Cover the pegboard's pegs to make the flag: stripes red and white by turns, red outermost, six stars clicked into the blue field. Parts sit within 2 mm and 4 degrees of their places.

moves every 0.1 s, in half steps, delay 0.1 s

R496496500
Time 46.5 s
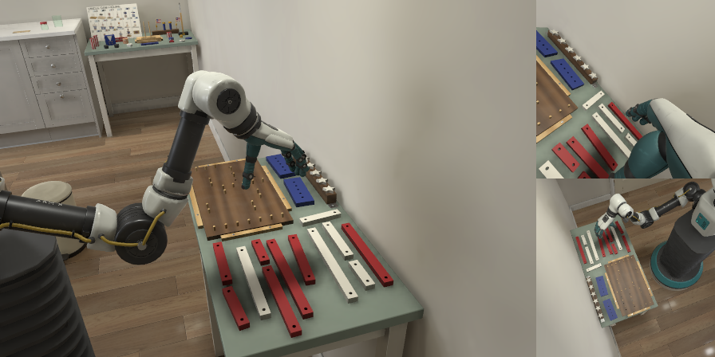C529 R495608444500600500585500552096t515488623i521606624m504606625r487607622l472604602e430623418

R496490500
R496478500e498482496
R496462500500500498500e494464496
R496448500e492450497
R494446500e494446498
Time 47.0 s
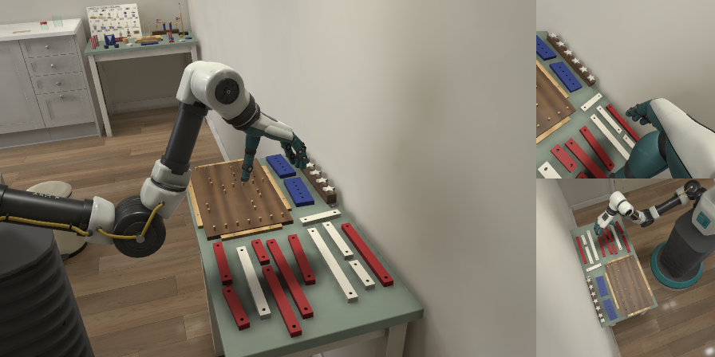C529 R495604444500600500585500552096t515488623i521606624m504606625r487607622l472604602e430619418

R496446502e496446498
R498450502e496448498
R500456502e496454496
R498462500e494458494
R496460500e494458494
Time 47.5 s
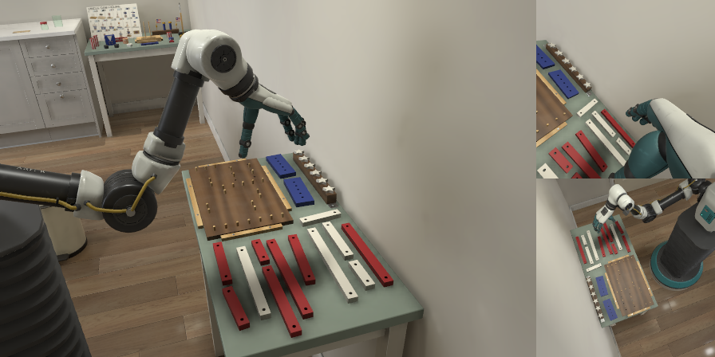C529 R495590444500600500585500552096t515488623i521606624m504606625r487607622l472604602e429605419

R496456500e496456494
R498458502e496456496
R498460502e496456496
R498462502e496458494
R496470502e493466492
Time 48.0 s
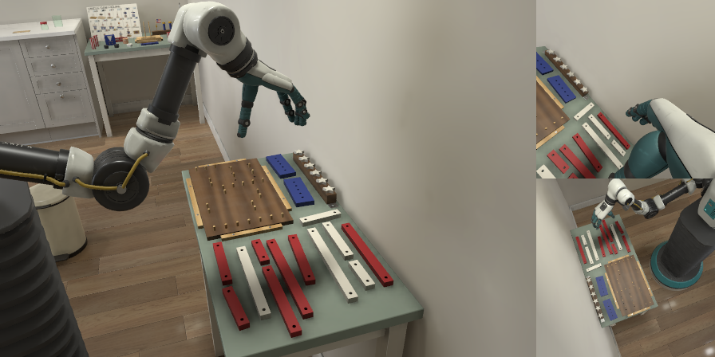C529 R495579444500600500585500552096t515488623i521606624m504606625r487607622l472604602e427593418

R496484500e495480492
R496494500500500500500
hold
hold
hold
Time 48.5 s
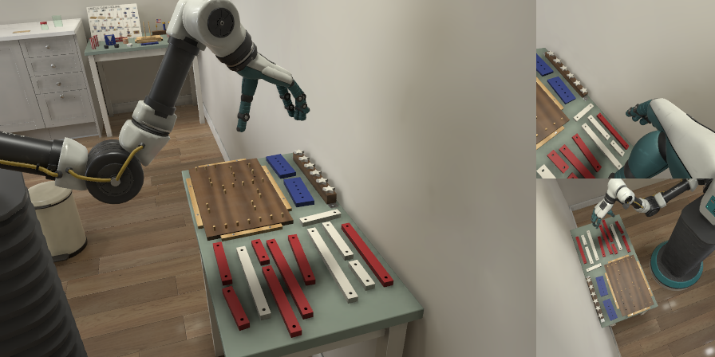C529 R495577444500600500585500552096t515488623i521606624m504606625r487607622l472604602e426588417

hold
B501499504
B503495514
B505490527
R502498500 B508486540
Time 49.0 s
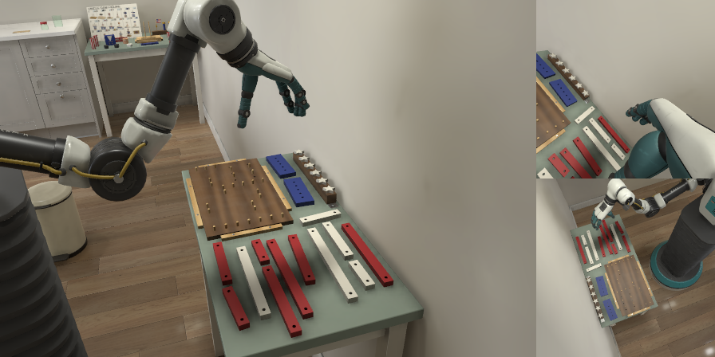C529 R495576448500600500584500555096t515488623i521606624m504606625r487607622l472604602e427588419

B510482551
B512479560
B514477567
B515475572
B516474574
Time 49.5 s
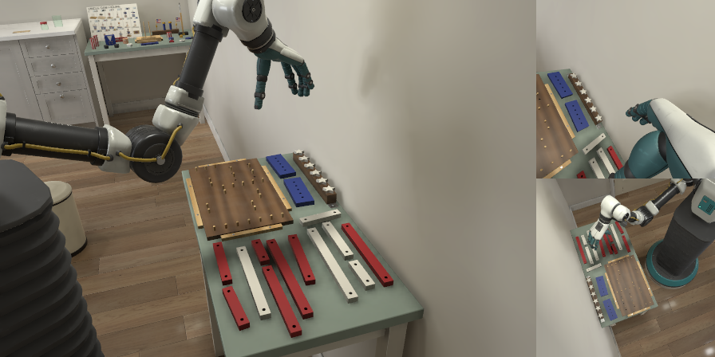C529 R500577478500600500570500572096t515488623i521606624m504606625r487607622l472604602e438588434

B515475572
B515477570
B513479564
B511481556
B509484546
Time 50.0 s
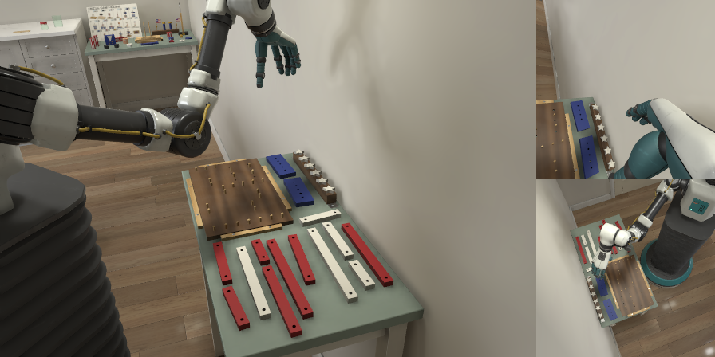C529 R496577516500600500548500587096t515488623i521606624m504606625r487607622l472604602e448588458

B507488534
B504492521
hold
hold
hold
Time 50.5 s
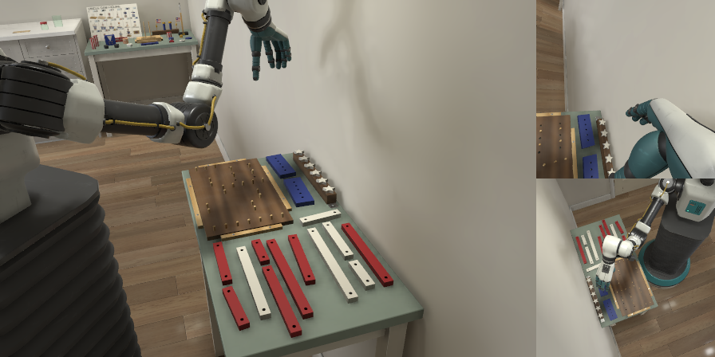C529 R493577529500600500540500592096t515488623i521606624m504606625r487607622l472604602e450588468

hold
hold
hold
hold
hold
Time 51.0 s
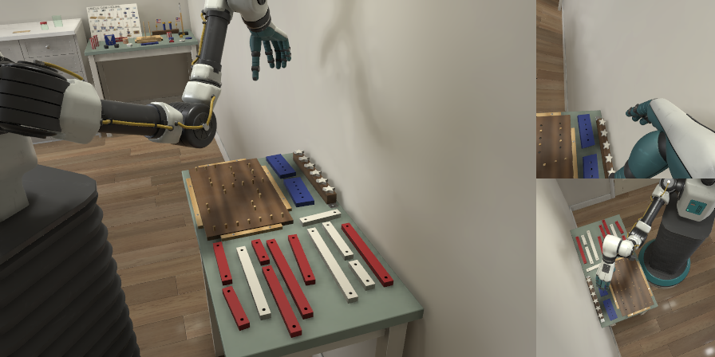C529 R492577528500600500541500591096t515488623i521606624m504606625r487607622l472604602e450588467

hold
R496496498
R500502496500502500500
R506512494500506502500
R513526487498510502500
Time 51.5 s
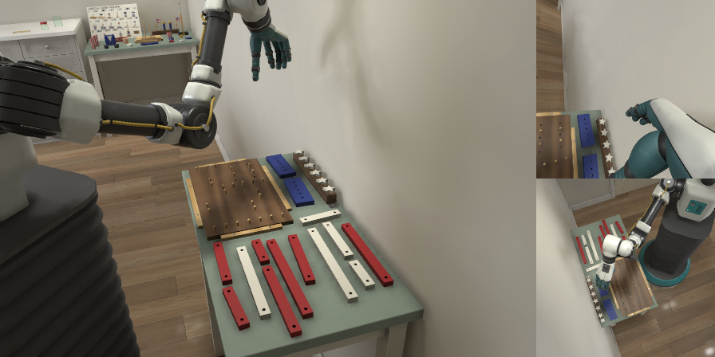C529 R493577528500600500541500591096t515488623i521606624m504606625r487607622l472604602e450588467

R520542478498516504500
R526554472498522504500
R531566464498526504500
R535574455498528504500
R536580447498532504500
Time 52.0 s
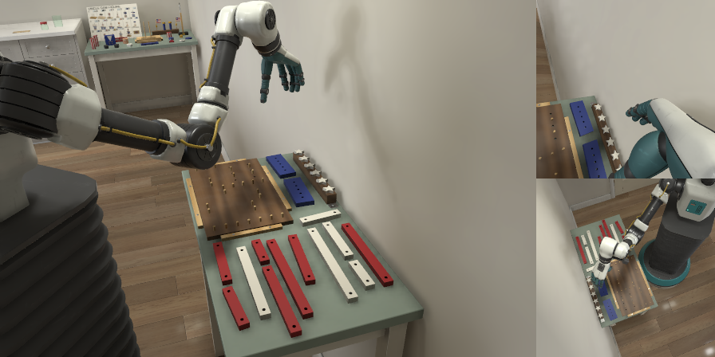C529 R499590522496600499556503583096t515488623i521606624m504606625r487607622l472604602e453597459

R536584441498534504500
R535584435498534502500
R535584429498534500500
R530578425498532498500
R526572424498530496500
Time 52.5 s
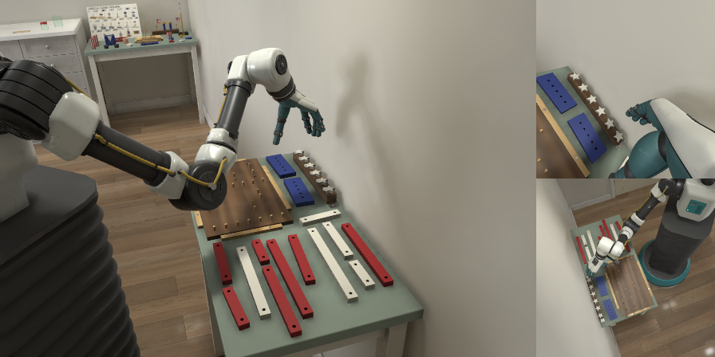C529 R511616504493600499580506560096t515488623i521606624m504606625r487607622l472604602e456610437

R522564426498528496500
R521558428500526496500
R515548435500522494500
R509542439500518494500
R506534447500516496500
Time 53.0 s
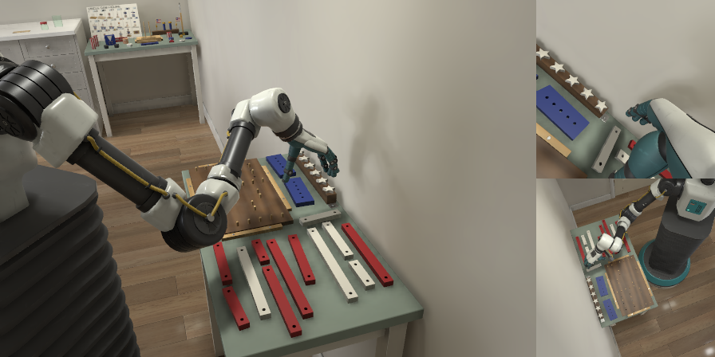C529 R517633485497600500592503539096t515488623i521606624m504606625r487607622l472604602e458615413

R505528456500512496500
R501520466500510496500
R500514474
R499508482500504498500
R499504490
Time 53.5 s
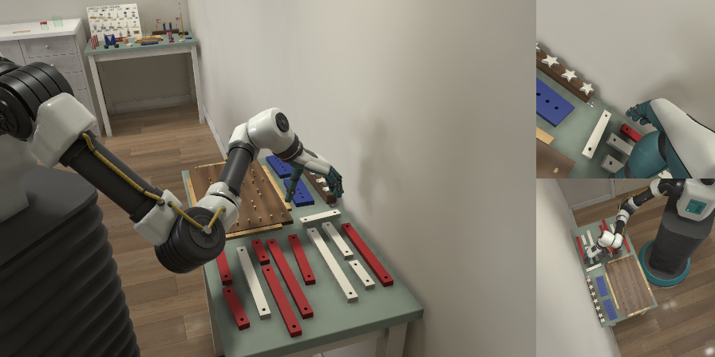C529 R519640475500600500595500530096t515488623i521606624m504606625r487607622l472604602e459613398

hold
hold
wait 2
R496496500
R494494500
hold
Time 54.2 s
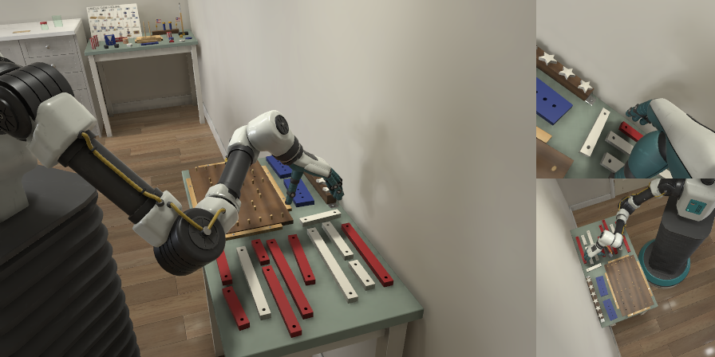C529 R519640474500600500596500529096t515488623i521606624m504606625r487607622l472604602e459613397

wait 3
Ri501500500r500492501l500499501
Ri502500500m501500500r500462496l502480507
Rm502500500r502437471l505448498
R498496502i502500500m502500500r502445450l507437471
Rr502472451l505457452
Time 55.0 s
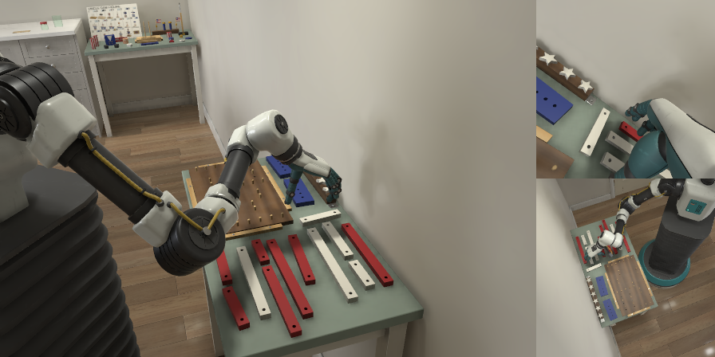C529 R518640474500600500596500529096t515488623i523605624m505606625r487568617l474582609e459613397

Rr501495472l502486460
Rl500500481
Rr500501497
R500496498t500511501i500485501m500488500r500500498l501500498
R504496494t500512501
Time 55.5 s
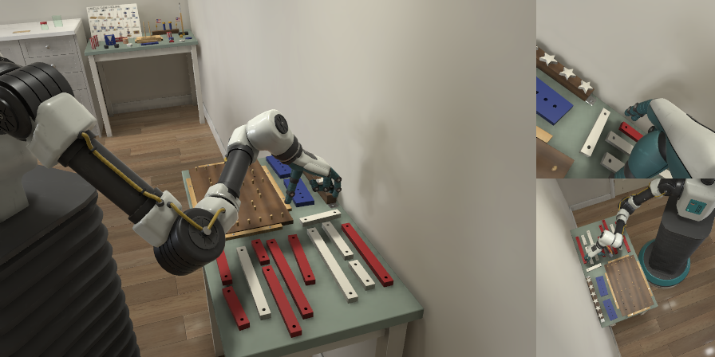C529 R518640474500600500596500529096t515488623i524605624m506606625r490540568l478539561e459613397

R509496489500500498500t500513501i500487500m500488500
R511498487t500512500i500490500m500488500
R513498485502502498500t500513500i500488500m500488500
R515496483t500512500i500488500m500488500
R517496481500500498500t500511500i500489500m500488500
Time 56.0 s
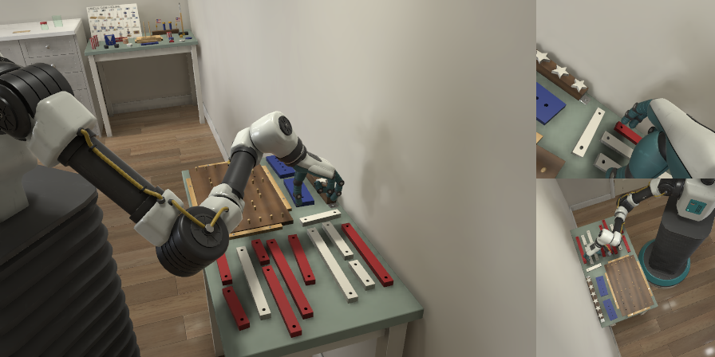C529 R521640472501600500596499529068t515505624i524586626m506589625r490540566l479539560e462610393

R517496483500500496500t500511500i500488500m500488500
R515498483502500496500t500510500i500495500m500488500
R517498483t500509500i500494500m500495500
R517502483500500498500t500503500m500495500
R515506485500500498500t500503500
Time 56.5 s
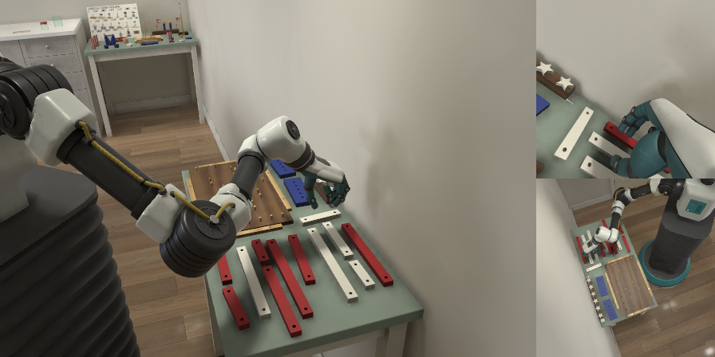C529 R527640466504600501596496529032t515523625i524570626m506570625r490540566l479539560e466602385

R513510487502500498500t500504499i500497499m500496499
R511512487502500496500t501515496i499492498m500492497r500500497l500501498
R509516487t500501500i500501500m501500500r501500500l500501500
R507518489500500498500i500502501m500502501r500500501l500500501
R507520491500500498500r500500501
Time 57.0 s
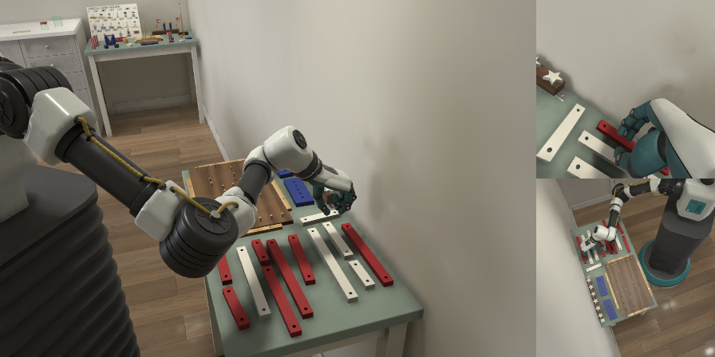C529 R531644462506600502596494529015t516533622i523563624m506563624r490540565l479540558e467599381

R506522494500500496500
R504522494
R502522496502502498500
R502520498502502498500
R500518498502500496500
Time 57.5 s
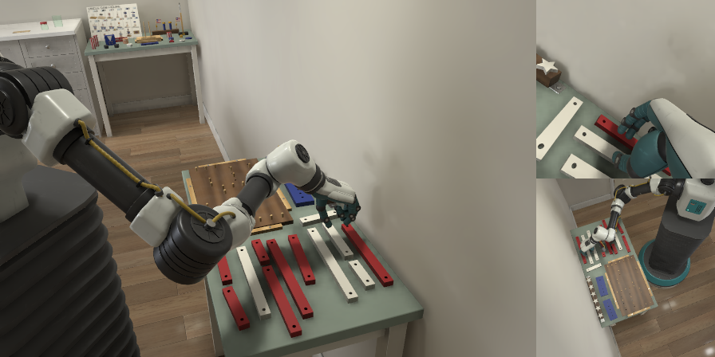C529 R533650460508600502596492528025t515527624i524567626m506567625r490540566l479539560e464603381

R500514500
R498512500500500498500
R498506500
hold
hold
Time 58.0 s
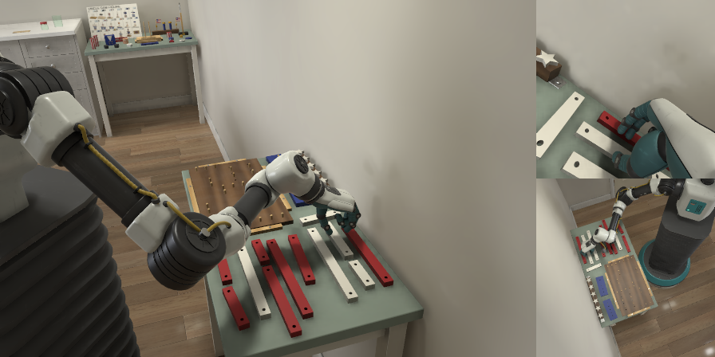C529 R533654460510599503595490528025t515526624i524567626m506567625r490540566l479539560e461606382

hold
R500508502
R500520502502500498500
R498528500
R498528500
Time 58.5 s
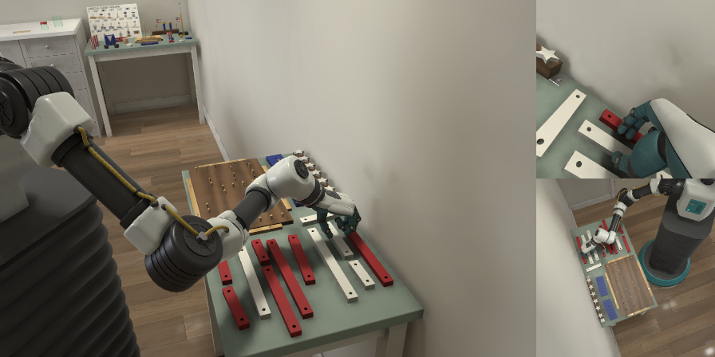C529 R533658460511599504595489528025t515526624i524567626m506567625r490540566l479539560e460608383

R498516500
hold
hold
Rt500505500i500494500m500495500
hold
Ri500494500m500495500
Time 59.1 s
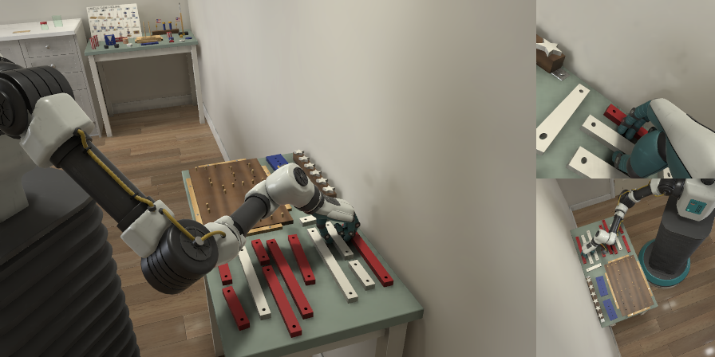C529 R533661460511599504595489528024t515527624i524566626m506566625r490540566l479539560e458611385

Rt500501500i500498500m500499500
Rt501508498i499495498m500496498r500500499l500500499
Rt501516495i498491497m500493497r500500497l501500497
Rt502521493i498489496m500491496
Rr500500497
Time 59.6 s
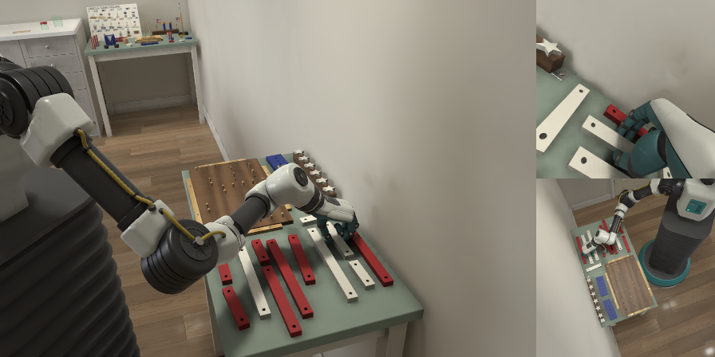C529 R533661460511599504595489528018t515530624i524562626m506563625r490540565l479539559e458611384

Ri499489496m499491496r500500497l501500497
hold
Rr500500497
R498494502r500500497l500500498
R498482502
R498466502r500501497l500500498
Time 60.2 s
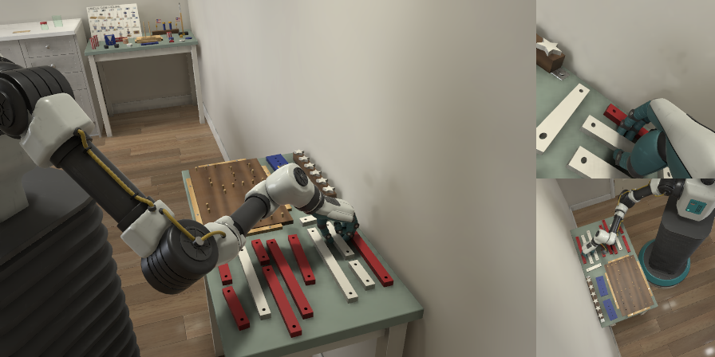C529 R533661460511599504595489528017t515530624i524562625m506562625r490540560l479539554e458611384

R489450509
R475444520498500500500
R455452538r499501499l500501499
R436468555
R423484564500500502500
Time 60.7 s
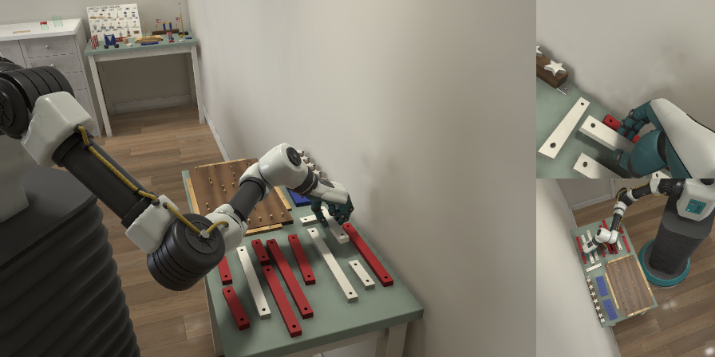C529 R528650464511599503595489528017t515530624i524562625m506562625r490541557l479539552e460608384

R421492566r500502499l500501499
R421496566
R423498566
R423498566498500502500
R425498564
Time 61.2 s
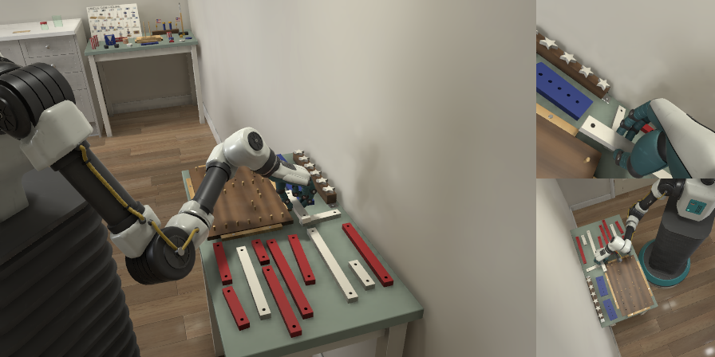C529 R507648481510599503595490528017t515530624i524562625m506562625r490543556l478541551e441626405

R432502555
R441508547
R458516533
R475522520500500502500
R488514507
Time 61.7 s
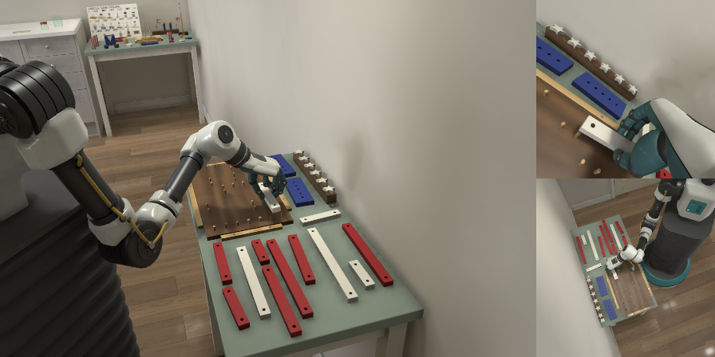C529 R491650495509600502596491528017t515530624i524562625m506562625r490543556l478541551e422632423

hold
hold
hold
R498500500502504502500
R498502500502506502500
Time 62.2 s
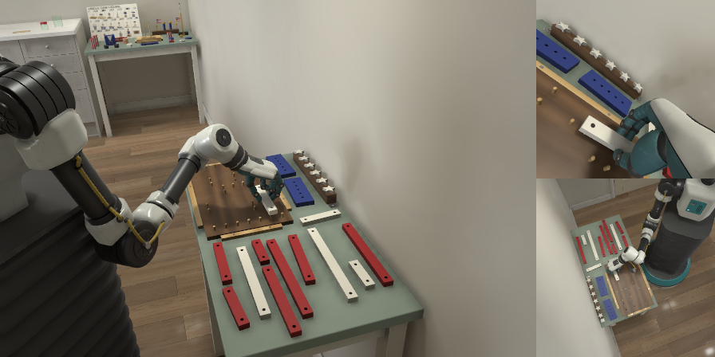C529 R490653496508600502596492528017t515530624i524562625m506562625r490543556l478541551e421632424

R498504500500506502500
R498504500
R498502500500500500500
R498502500
R498506500
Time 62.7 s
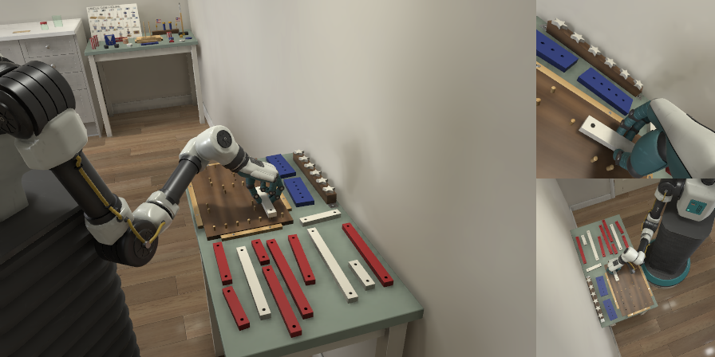C529 R490654496507600503597493525017t515530624i524562625m506562625r490543556l478541551e421632424

R498506500
R498504500
R498500500t503521493m500491497l500501500
hold
hold
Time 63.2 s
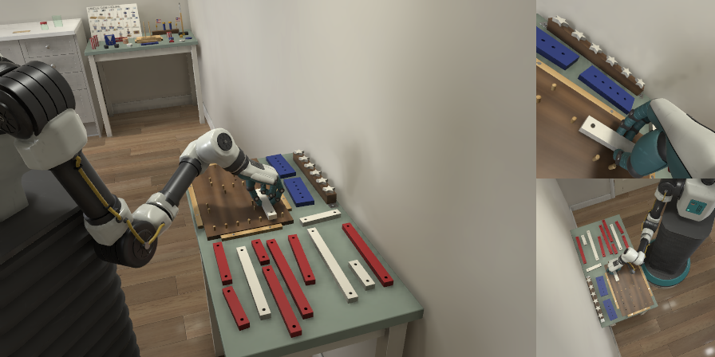C529 R490656496507600503597493525017t515530624i524562625m506563625r490543556l478542551e420632424

Rt501510497i499494498m500496498
Rt499500500i500499500m500500499l500499500
Rt500498500i500502500m500502500
Rt500497500i500504500m500504500
hold
